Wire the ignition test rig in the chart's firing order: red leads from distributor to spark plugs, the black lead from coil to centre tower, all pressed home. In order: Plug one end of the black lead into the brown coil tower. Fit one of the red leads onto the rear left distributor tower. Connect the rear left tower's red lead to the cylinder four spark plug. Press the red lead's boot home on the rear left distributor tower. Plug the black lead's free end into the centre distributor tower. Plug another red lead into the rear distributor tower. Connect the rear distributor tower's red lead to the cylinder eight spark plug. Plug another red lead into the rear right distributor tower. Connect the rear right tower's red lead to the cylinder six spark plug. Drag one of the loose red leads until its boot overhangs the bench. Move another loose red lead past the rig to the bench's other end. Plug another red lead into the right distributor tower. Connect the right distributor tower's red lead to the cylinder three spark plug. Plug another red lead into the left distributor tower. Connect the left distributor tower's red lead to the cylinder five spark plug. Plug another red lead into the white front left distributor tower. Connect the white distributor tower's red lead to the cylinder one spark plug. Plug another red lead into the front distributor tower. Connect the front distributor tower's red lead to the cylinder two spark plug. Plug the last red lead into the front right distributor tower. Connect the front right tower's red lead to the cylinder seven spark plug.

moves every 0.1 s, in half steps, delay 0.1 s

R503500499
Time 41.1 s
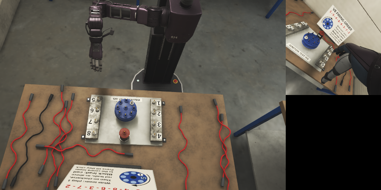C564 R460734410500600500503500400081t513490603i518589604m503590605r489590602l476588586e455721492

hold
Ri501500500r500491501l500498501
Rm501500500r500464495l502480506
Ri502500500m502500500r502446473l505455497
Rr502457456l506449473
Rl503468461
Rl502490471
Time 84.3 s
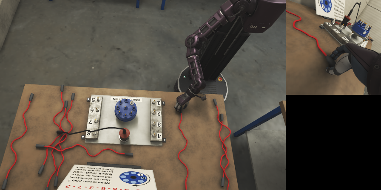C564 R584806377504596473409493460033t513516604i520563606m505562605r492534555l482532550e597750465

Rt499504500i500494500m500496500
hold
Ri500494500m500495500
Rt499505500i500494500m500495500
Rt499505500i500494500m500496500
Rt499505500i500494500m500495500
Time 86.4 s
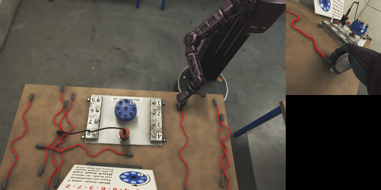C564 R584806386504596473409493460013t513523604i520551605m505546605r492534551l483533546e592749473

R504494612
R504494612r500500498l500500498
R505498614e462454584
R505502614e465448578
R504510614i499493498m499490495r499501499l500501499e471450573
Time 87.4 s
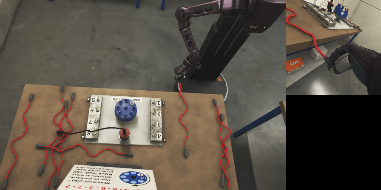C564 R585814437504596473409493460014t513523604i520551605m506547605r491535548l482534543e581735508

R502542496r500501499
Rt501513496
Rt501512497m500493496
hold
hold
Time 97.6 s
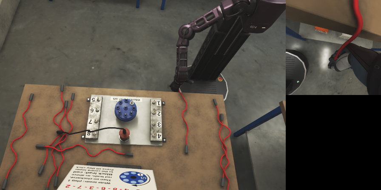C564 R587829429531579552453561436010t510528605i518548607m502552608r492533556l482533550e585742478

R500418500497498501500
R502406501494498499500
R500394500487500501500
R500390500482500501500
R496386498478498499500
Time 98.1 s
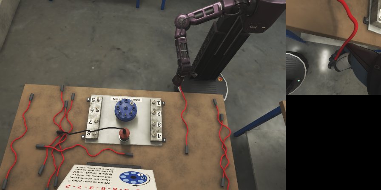C564 R586805429530584545453554430010t510528605i518549607m502552608r492533556l482533550e573724485

R494386495477498498500
R488388488474498499500
R482392481474498499500e493328473
R471398472474498499500
R457404463471500500500
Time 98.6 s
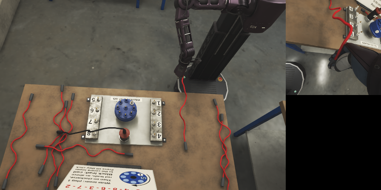C564 R583781426529591529455540420010t510528605i518549607m502552608r492533556l482533550e568692483

R446416454471500500500
R438428448471500500500
R430438446471498500500
R425446448472498503500
R418452454472498503500
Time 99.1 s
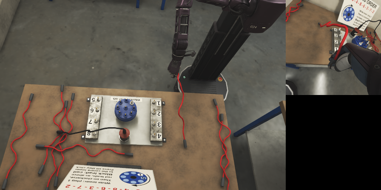C564 R568762413529595507455520413010t509528605i518549607m502552608r492533556l482533550e571675484

R413460460472498503500
R404472474475498502500
R399482485477500503500
R393490493477500503500
R399496500479498502500
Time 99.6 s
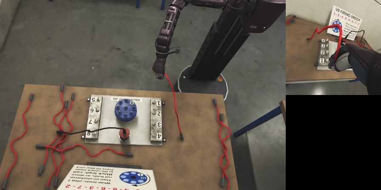C564 R541754405528595484456498410010t509528605i518549607m502552608r492533556l482533550e568689488

R436500502486498502500
R475500502
hold
hold
hold
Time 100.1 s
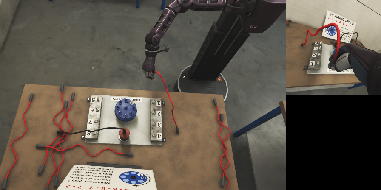C564 R533754405527594479457492410010t509528605i518549607m502552608r492533556l482533550e568694486

hold
hold
hold
B504497500
B512489500
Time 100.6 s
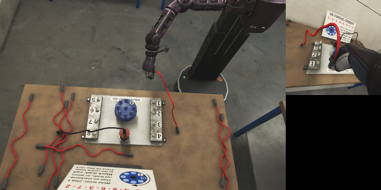C564 R532754405527594479457492410010t509528605i518549607m502552608r492533556l482533550e568694486

B524479500
B534471500
B542465500
B544462500
B542464500
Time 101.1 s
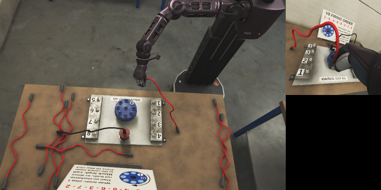C564 R518755389527594479457492410010t509528605i518548607m502552608r492533556l482533550e556695472

B536470500
B526478500
B515487500
hold
hold
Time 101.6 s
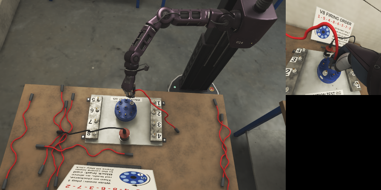C564 R506755374527594479457493410010t509528605i518548607m502552608r492533556l482533550e542694456

hold
hold
hold
hold
hold
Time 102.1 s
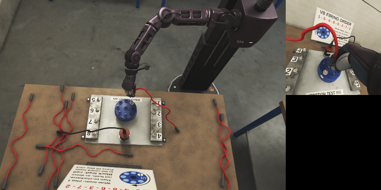C564 R506754375527594479457492410010t509528605i518548607m502552608r492533556l482533550e542694456

hold
hold
hold
hold
hold
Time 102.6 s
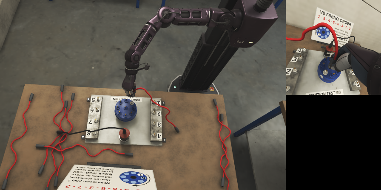C564 R506754375527594479457492410010t509528605i518548607m502552608r492533556l482533550e542694456

R499514487500514500500
R494528469501526498500
R496530446501532498500
R498522427500534500500
R502522424499526502500
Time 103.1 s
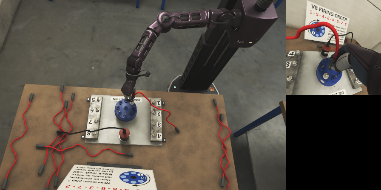C564 R505759368524594475443494418010t509528605i518548607m502552608r492533556l482533550e542700453

R504526438499516502500
R506522463
R505512485
R502504496
R500502500
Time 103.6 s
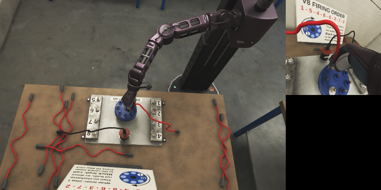C564 R505764357521594473435493424010t509528605i518548607m502552608r492533556l482533550e545710442

hold
hold
hold
hold
hold
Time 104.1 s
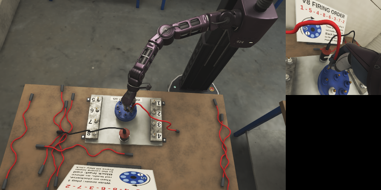C564 R505765357521594473435493424010t509528605i518548607m502552608r492533556l482533550e546710442

hold
R505496502
hold
hold
hold
